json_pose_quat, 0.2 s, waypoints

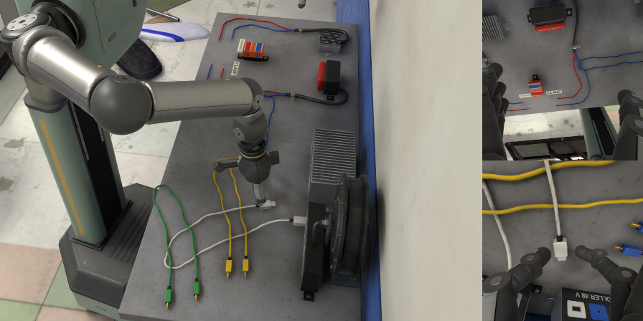R 555 -165 902, 9 4 -100, -51 86 -1, 28, tips 0 -24 145, 23 101 130, 0 22 146, -23 103 128. L 520 326 1192, 0 0 -100, 0 -100 0, 126, tips 0 76 145, 23 -74 147, 0 -74 147, -23 -74 147. Base. Camera 797 -948 1899, -23 64 -73, 94 35 1
{"right": {"position": [0.555, -0.165, 0.902], "rotation": [0.048, -0.264, 0.963, 0.009], "gripper": 0.028, "thumb": [0.000, -0.024, 0.145], "index": [0.023, 0.101, 0.130], "middle": [0.000, 0.022, 0.146], "ring": [-0.023, 0.103, 0.128]}, "left": {"position": [0.520, 0.326, 1.192], "rotation": [0.000, 1.000, 0.000, -0.001], "gripper": 0.126, "thumb": [0.000, 0.076, 0.145], "index": [0.023, -0.074, 0.147], "middle": [0.000, -0.074, 0.147], "ring": [-0.023, -0.074, 0.147]}, "base": [0.000, 0.000, 0.000]}

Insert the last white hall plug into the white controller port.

{"right": {"position": [0.558, -0.165, 0.897], "thumb": [0.000, -0.023, 0.145], "index": [0.023, 0.104, 0.129], "ring": [-0.023, 0.103, 0.129]}, "left": {"position": [0.520, 0.327, 1.192], "rotation": [0.001, 1.000, 0.000, -0.001]}}
